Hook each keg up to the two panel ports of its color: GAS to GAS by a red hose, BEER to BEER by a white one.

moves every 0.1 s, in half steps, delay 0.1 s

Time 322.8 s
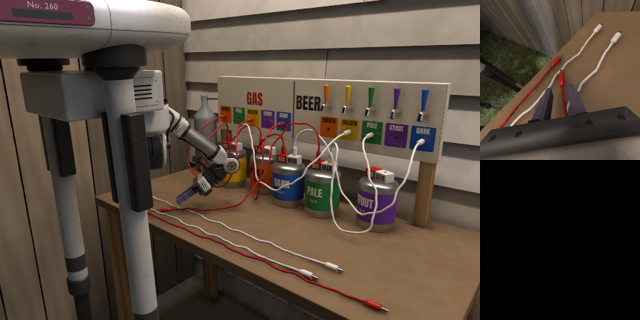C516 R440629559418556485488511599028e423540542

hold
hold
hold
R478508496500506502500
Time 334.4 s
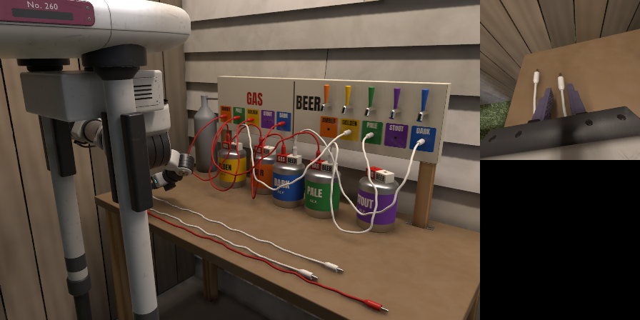C516 R410628592435556552562500578028e380553521

hold
hold
hold
hold
R486508510500504500500
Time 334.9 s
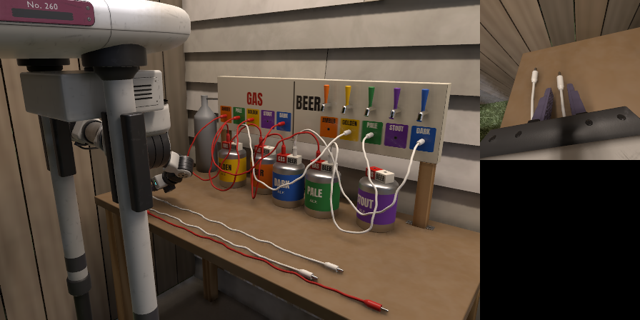C516 R410630592435556552562500578028e381554521

R472516521500506500500
R467522524500506500500
R473522521500506500500
R479524516
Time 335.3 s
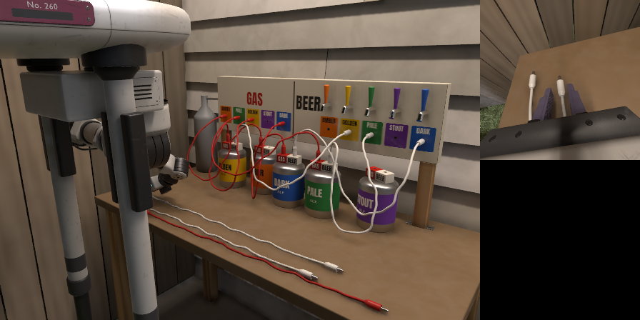C516 R405633596437556554565500576028e379554520

R484524511
R493516507
hold
R500504502500500500472
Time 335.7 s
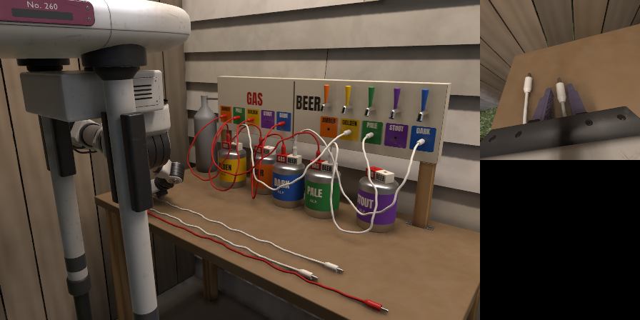C516 R402637598438556555566500575028e379556519

hold
hold
hold
hold
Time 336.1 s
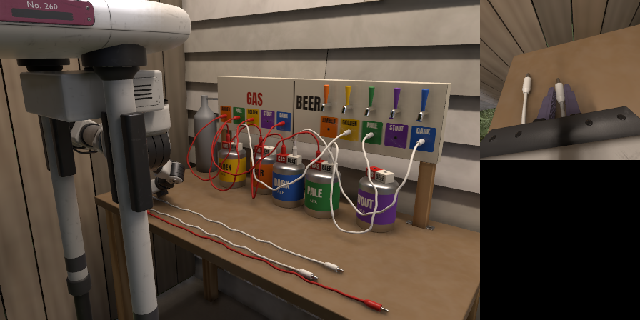C516 R402637599438555555566499575015e379556519

hold
hold
hold
R503478493
R511450486496498497500
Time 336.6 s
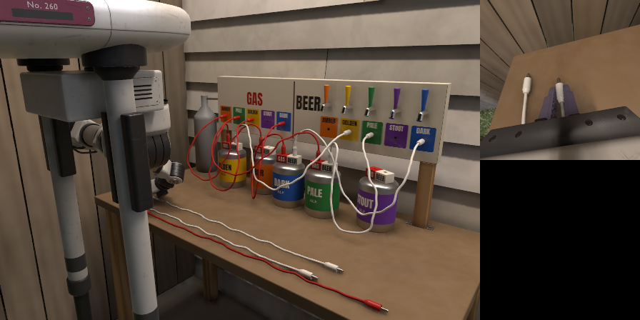C516 R402636598438555555566500575014e379556519

R520418479490494488500
R528402471482488478500e485436481
R537392464476482467500e486432477
R546392464471478460500e490446480
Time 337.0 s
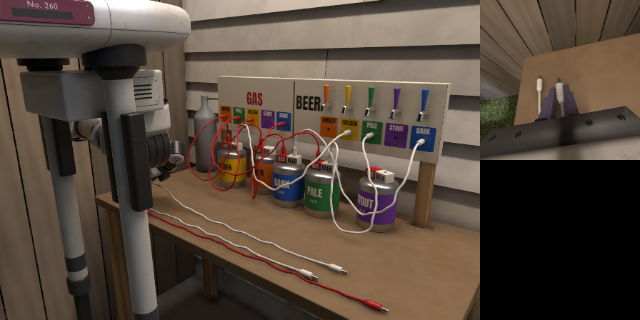C516 R407619593441566546562500579014e376547516

R564398472470478456500
R583402481472478456500
R597410492476478457500
R604416498480480457500
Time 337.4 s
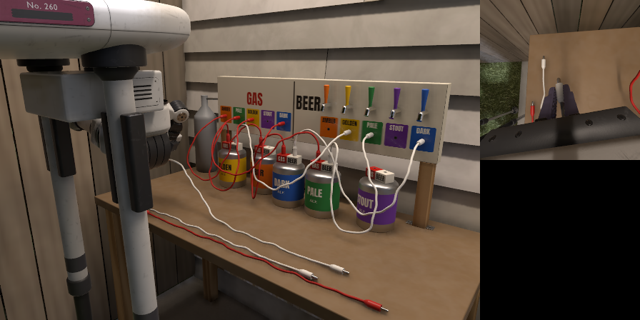C516 R421598588460589523549500587014e376538515

R607420502481482460500e548464536
R609422507483482460500e554460537
R612422509485482461500
R614426512485482461500
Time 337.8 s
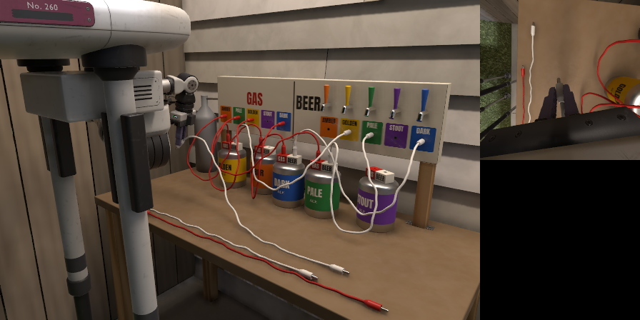C516 R443581589485599506536499593014e386532522

R615428514487482461500
R615430516489482461500
R617432516491484462500
R619434519493484462500
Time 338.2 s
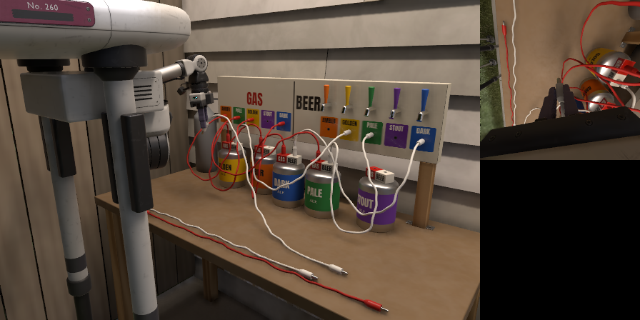C516 R467565592513599497523500597014e398531531

R620438521495482462500
R622442523495482462500
R625454528495484462500
R626472532497484463500
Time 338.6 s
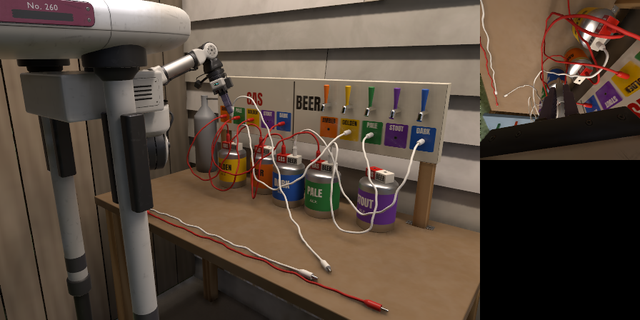C516 R493552596539592495511500599014e411531537

R613510538499488471500
R598544541501492482500
R574570537502494492500
R555580531
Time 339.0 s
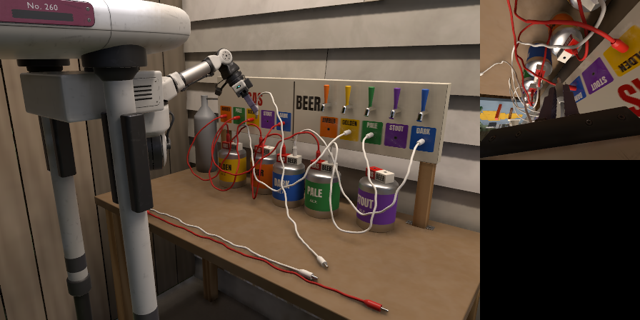C516 R516556604555583498504500600014e425535542

R538576524
R532568516
R525562509500500500500
R520556504
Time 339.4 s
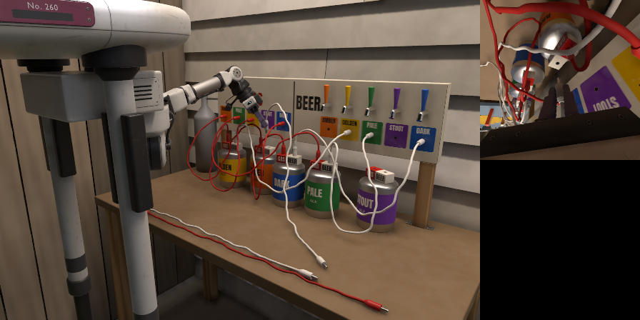C516 R524571609556583499503500600014e433543544

R514544501
R510532500
R506518501
hold
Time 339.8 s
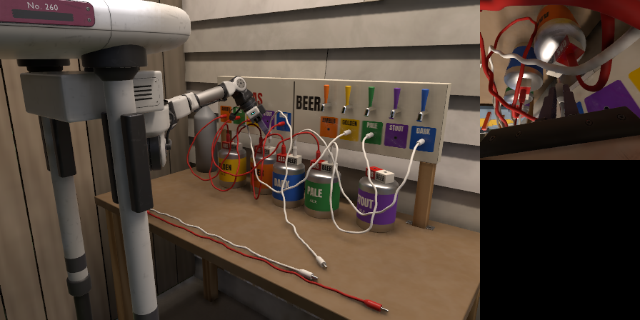C516 R527580609556583498503500600014e434548545

hold
hold
hold
hold
R494510499
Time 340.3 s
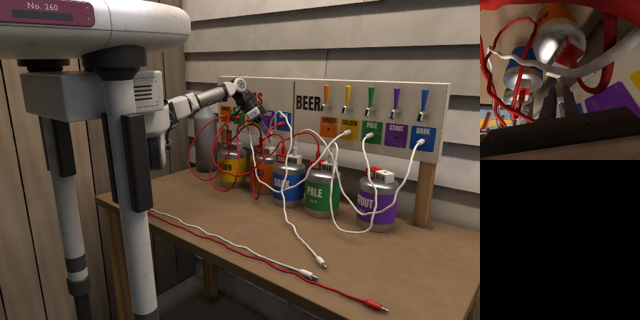C516 R527580609556583498503500600014e435548545

R492520498
R498526498
R509524498
R509524498e504520501
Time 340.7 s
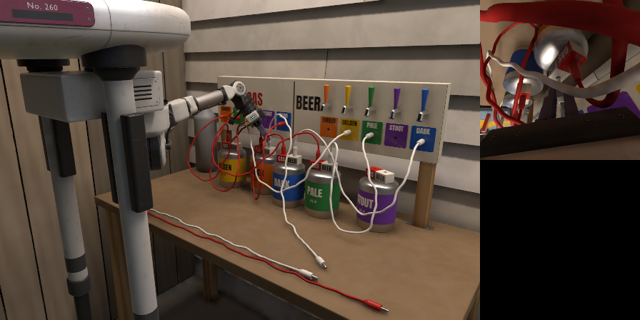C516 R526584609556583498503500600014e433550545

R502522500
R502522500
R502522500
R502520500
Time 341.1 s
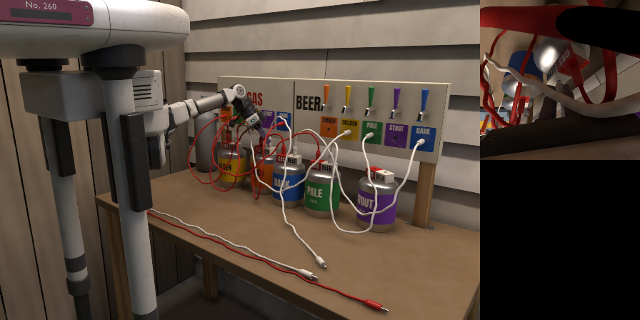C516 R526586609556583499503500600014e433552545

hold
hold
hold
R502532500499500504500
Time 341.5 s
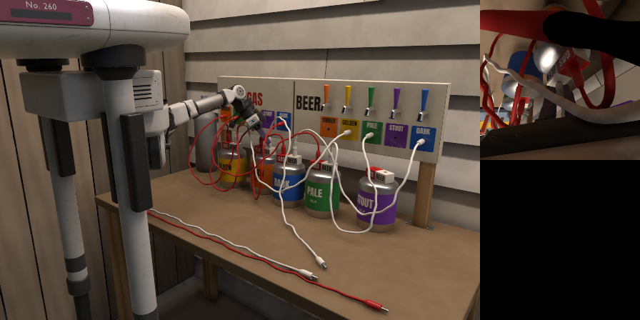C516 R526586609557582499503500600014e433553545

R502548500499500506500
R502556500
R504564501
R502558500
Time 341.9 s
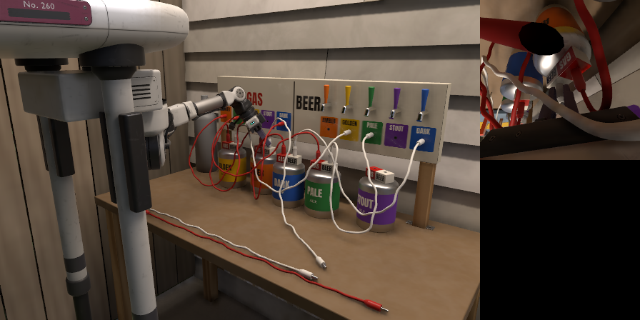C516 R526588609557582500502499600014e433554545

R502554500
R502536500
R502518500497502507500
R500508500497502506500
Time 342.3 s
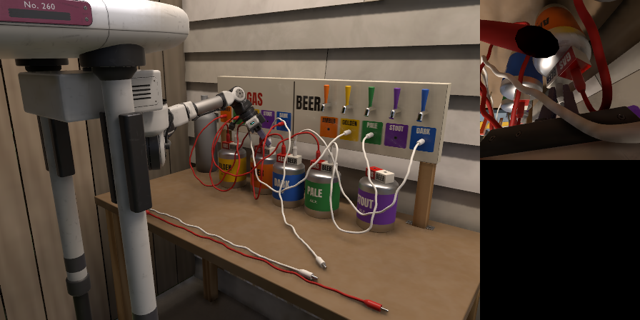C516 R527588609557582499502499600013e432554545

R500500500
R500498500500500502500
hold
hold
R500494500
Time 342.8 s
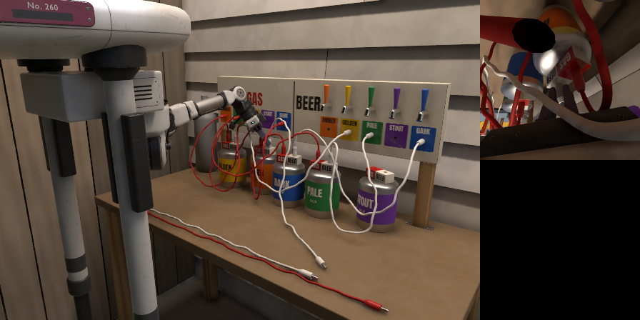C516 R527588609556583498503500600013e433553545

R500490500
hold
hold
R500490500500500500515
hold
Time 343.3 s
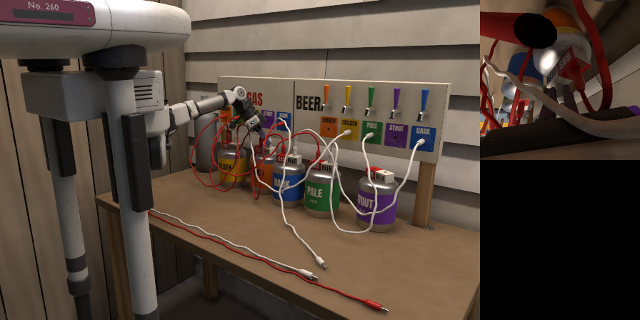C516 R527588609556583498503500600013e433553545

hold
hold
hold
hold
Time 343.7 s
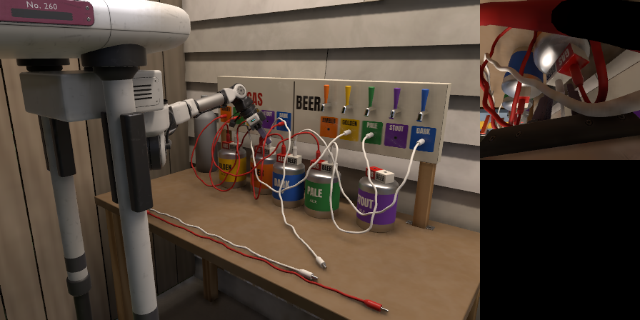C516 R527586609556583498503500600028e434552545

R494488499
R488462498
R480434496502508502500
R474412489503522507500
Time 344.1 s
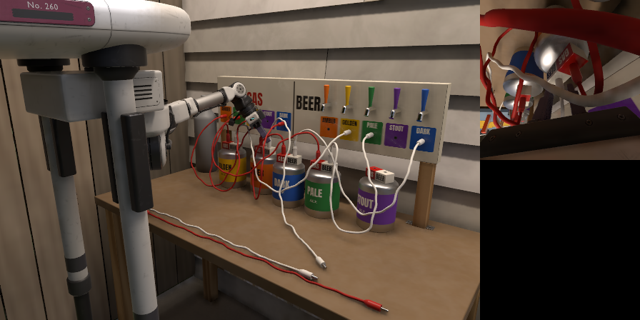C516 R526583609556583498503500600028e433550545

R474410479506540513500
R479430470510556520500
R486454467514564521500
R488468467516568521500
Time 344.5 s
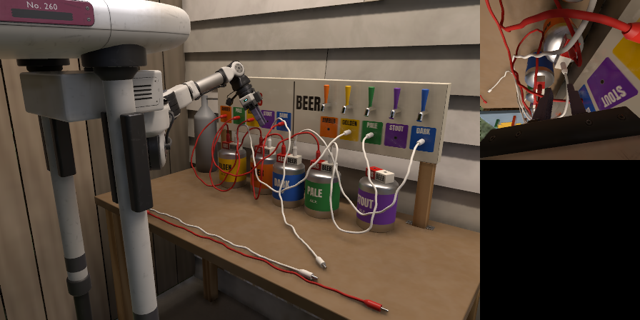C516 R520566605546588489529497596028e439539544

R490474468519568520500
R493474464521568516500
R494480458524570513500
R493488452524570511500
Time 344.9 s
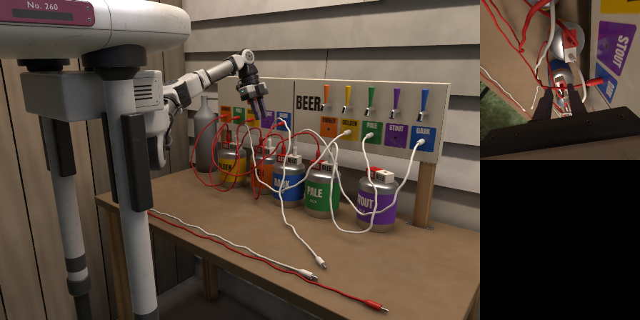C516 R518560598526595484572492569028e447531542

R496494444525568509500
R500500435523568506500
R502506425522570502500
R503510419523570498500e447512500
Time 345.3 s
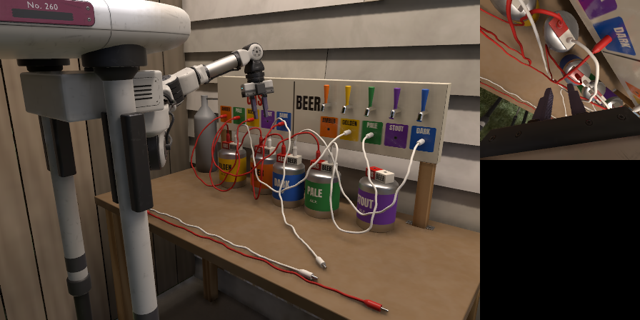C516 R517558586513599492597489524028e440529542

R505516411523570496500e449518500
R508520406522568494500e449520498
R509524398520568492500e455526500
R512528392518570491500
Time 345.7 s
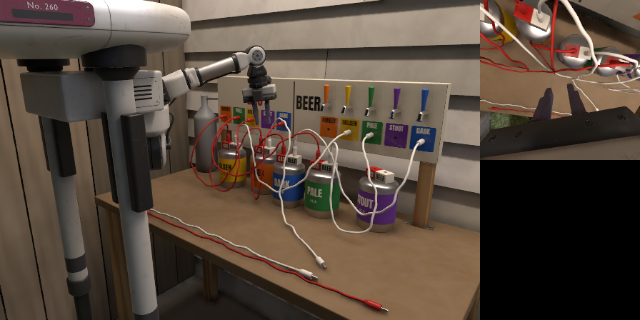C516 R518561568514599503595488471028e429531542

R514532387516570489500
R514536383513570486500
R515538379511570484500
R515538379510570481500
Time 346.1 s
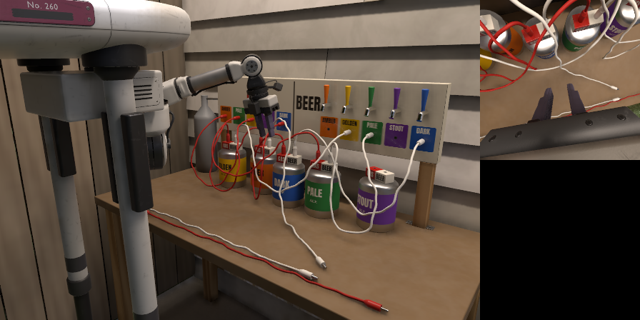C516 R521568544524597506567488427028e421539542

R517540381508570479500
R520542384506570479500
R523544388504570478500
R524546395500570478500e516588501
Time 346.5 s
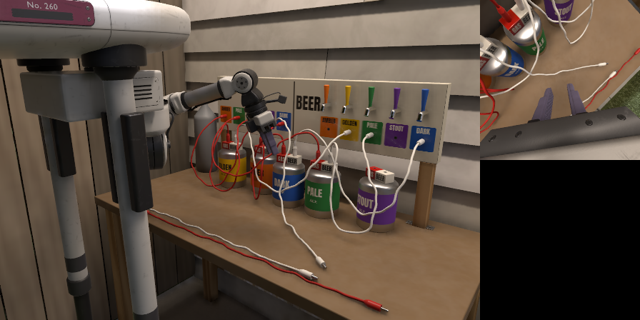C516 R524576519538592498521489403028e419551542

R527550401498570477500
R529554410497570475500
R532556421495568475500
R535560433490568476500
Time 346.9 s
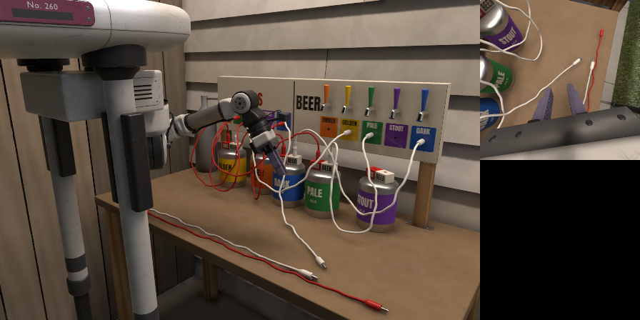C516 R529586498547585476469490406028e424569542

R540566449488568475500
R546572464486568475500
R547576476483566474500
R548578483480564478500
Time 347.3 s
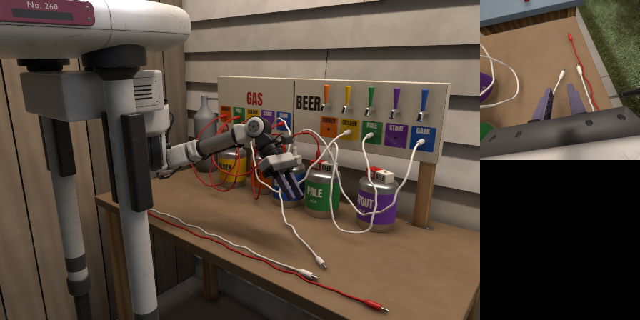C516 R538600487542573447426493433028e432588537

R543578486481560480500
R538578485483552484500
R527572485488538490500
R516562483493520495500
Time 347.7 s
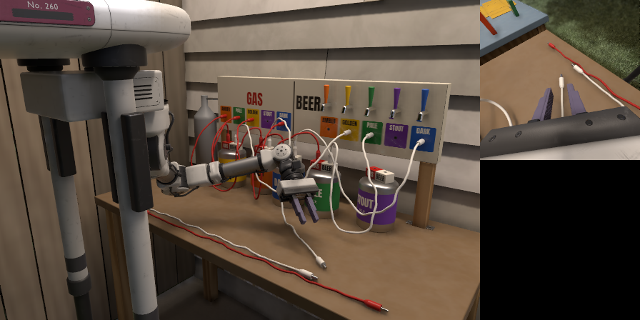C516 R547616483522559422404498471028e446600532

R507550483498508498500
R503538486
R502524492
R501510496
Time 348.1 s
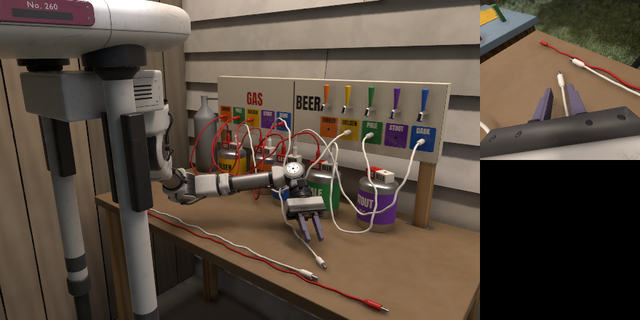C516 R550627480516556419402500481028e451605528

hold
hold
hold
hold
R504508478500498500500
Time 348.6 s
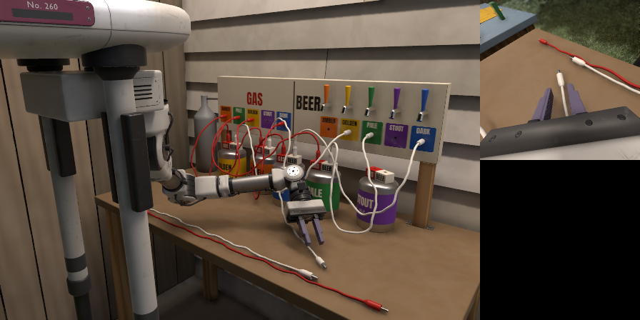C516 R550628479516556419402500480028e451605528

R506516458500494500500
R507520452500494500500
R506522458500494500500
R506524469
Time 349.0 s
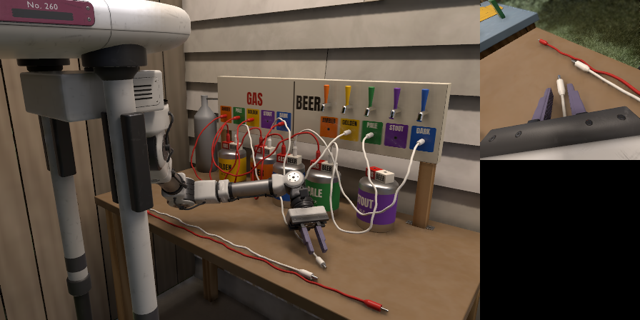C516 R551631472519556419403500477028e451608526

R504526478e503518484
R502516488
hold
hold
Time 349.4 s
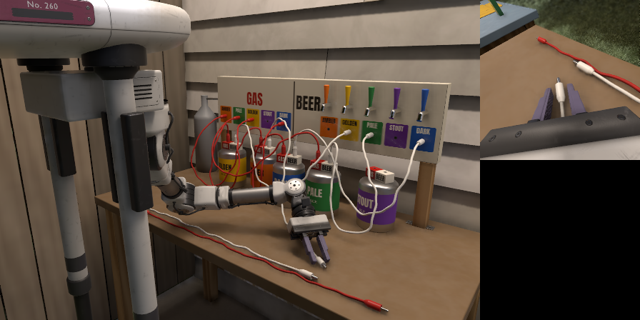C516 R552635468520556419403500476028e451611523

R500500500500500500472
hold
hold
hold
hold
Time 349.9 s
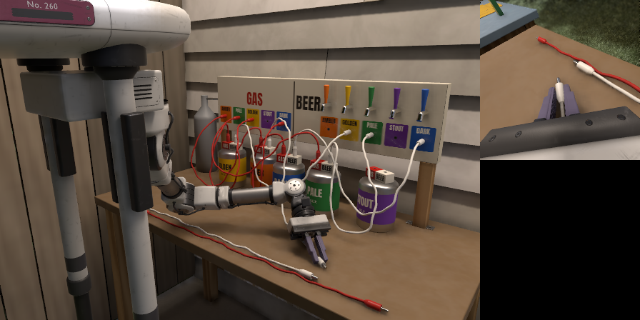C516 R552635468520556419403500476014e451611523

hold
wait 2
R498474508
R495444515500494500500
R483414523500480502500
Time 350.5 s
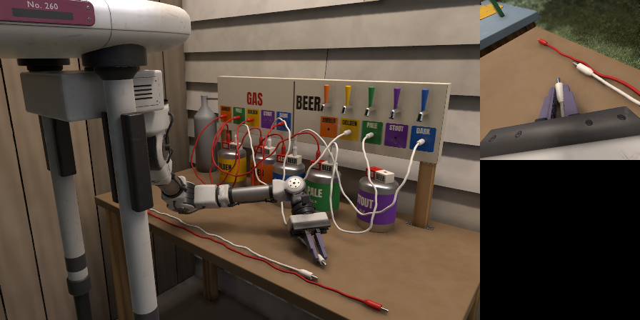C516 R551632469520556420403500476013e451610524

R473396525499464506500
R466386530498446508500e417480517
R463386534498434508500e408480511
R474386552494430509500e418472511
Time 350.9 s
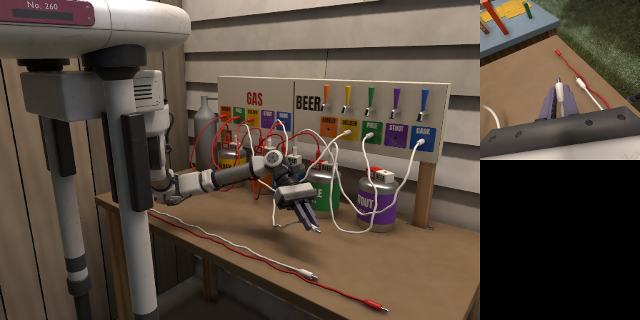C516 R545610474541557429415496447014e439605529

R486390571490428508500
R502396586488430508500
R512402596489434506500
R521408604487438504500
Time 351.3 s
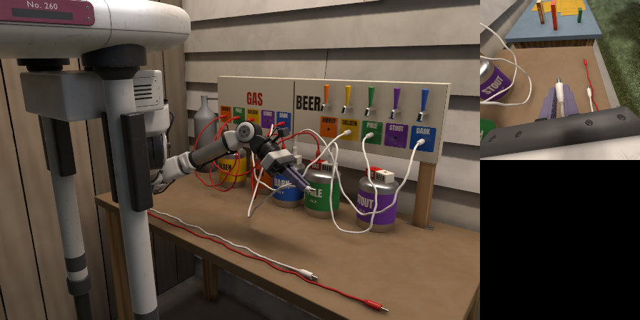C516 R543588490568557454452488413014e425597532

R524414608487438502500
R527420613487436502500
R528426617488436500500e514448523
R532438622486434497500
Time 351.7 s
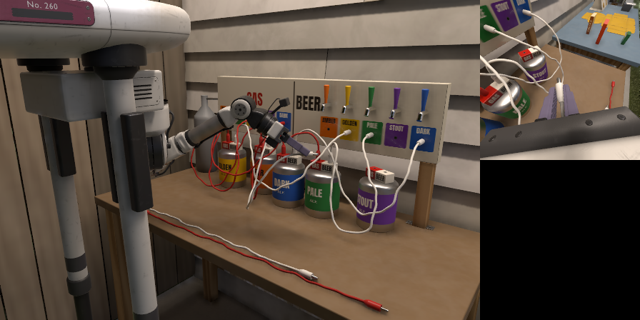C516 R548570513582555484495478402014e424584538

R533450626486430497500
R536468629489428496500
R538486630491430494500
R539502617493438495500
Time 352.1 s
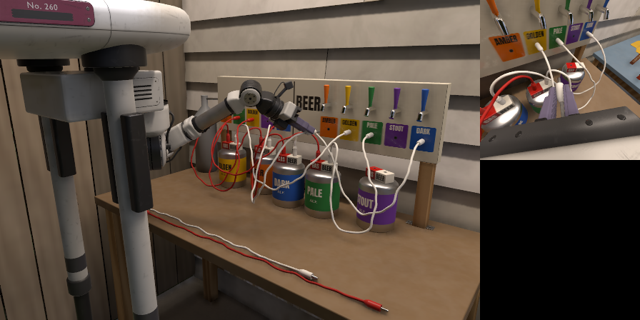C516 R555560539582553520541469414014e430575542

R535510602493446497500
R532516586496458497500
R534522570498472498500
R534526555498484498500
